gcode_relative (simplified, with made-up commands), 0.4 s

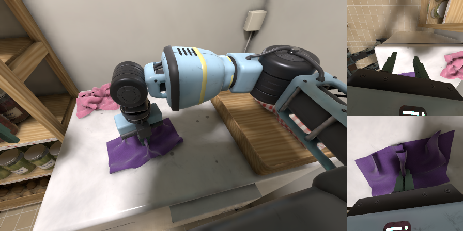R 461 3 16, -1 0 -100, 20 -98 -1, 3. L 440 286 132, 0 0 -100, 96 -27 0, 45. Base. Camera 211 -21 393, 65 -18 -74, -26 -96 0

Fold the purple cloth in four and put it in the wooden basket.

T1 G91 G1 X0.1 Y0.2 Z24.2 A0.0 B0.0 C0.0 S0.0
